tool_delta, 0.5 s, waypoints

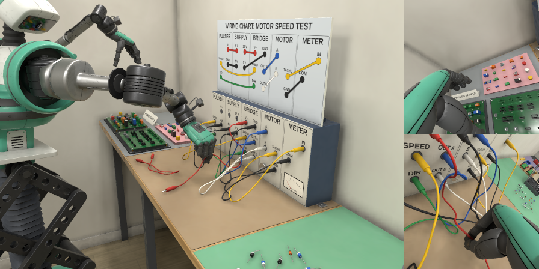R 10 444 1083, 5 100 7, 77 0 -63, 0, tips 13 41 124, 17 49 125, 6 45 63, -10 43 56, -22 42 51. L -320 157 1490, 0 100 0, -70 0 -71, 96, tips 15 12 123, 21 -106 124, 4 -106 125, -13 -107 122, -28 -104 102. Base. Camera 510, 0 31 95, 100 1 0

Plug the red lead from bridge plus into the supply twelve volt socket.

R522498523499501514500t505522491i503479490m500499500r500499500l500500500 L500500500 B500500500
